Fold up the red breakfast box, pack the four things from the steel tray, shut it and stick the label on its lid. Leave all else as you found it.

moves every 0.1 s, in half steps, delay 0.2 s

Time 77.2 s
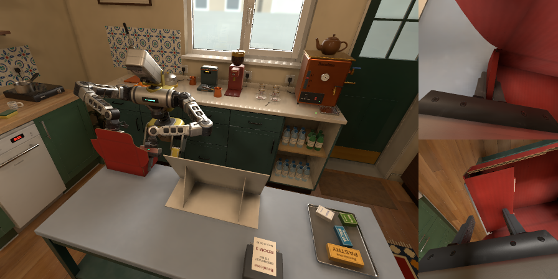C533 R369676484492595470596500473062e318605543 L420688464486583446404501527009e498645511

R486546479479502507491
R488538486481500507500
R491528490487500505491
R497518495492500502500
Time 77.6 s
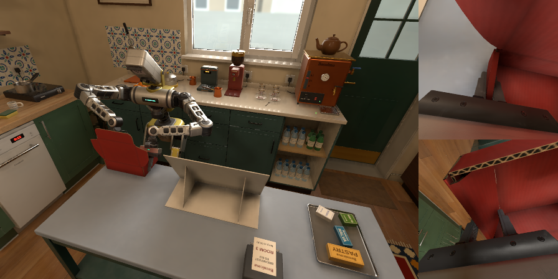C533 R367685480488589456596500473042e319608541 L420688464486583446404501527009e498645511

R493512498498502500491
R492508500500502502500
R488504501501502504490
R484502502503502503490
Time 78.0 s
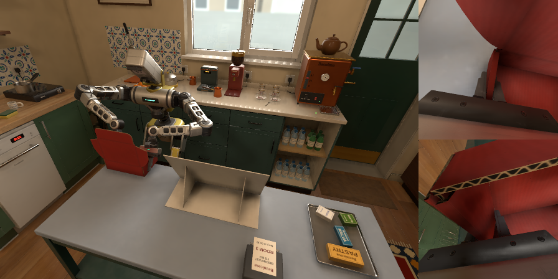C533 R368687479488586451596498474028e319609541 L420688464485583446404501527009e497645511

R484502502503500503490
R488502501501500506490
R490502500501502506491
R494504500501502504492
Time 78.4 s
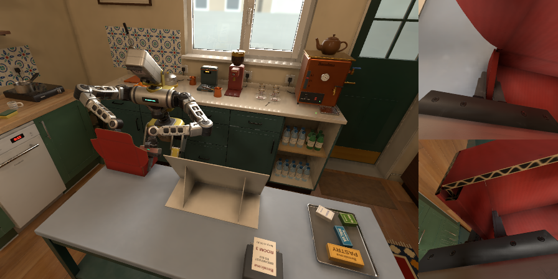C533 R366687479488587451596498474016e318609542 L420688464485583446404501527009e497645511

R496504499500500502494
R498504499502500501495
R498504499502500501495
hold
hold
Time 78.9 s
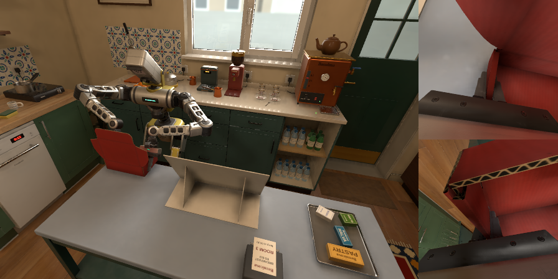C533 R365687479487586451596500473009e318609542 L420688464486583446404501527009e498645511

R495510495496500509500
R492518494490498519500
R488528493489498521500
R488538495493500520500
R489538497498502517500
